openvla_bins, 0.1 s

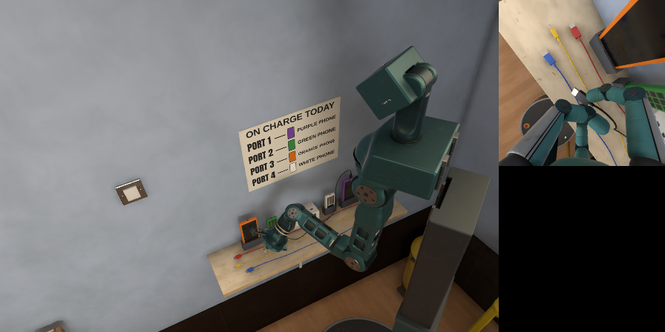R 75 338 1459, -23 55 80, 60 -57 56, 26, tips 0 29 105, 14 8 137, -16 9 137. Base. Camera 1285, -12 -75 -65

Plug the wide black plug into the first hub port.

134 123 133 145 124 120 20 128 128 128 128 128 128 128 128 128 128 128 128
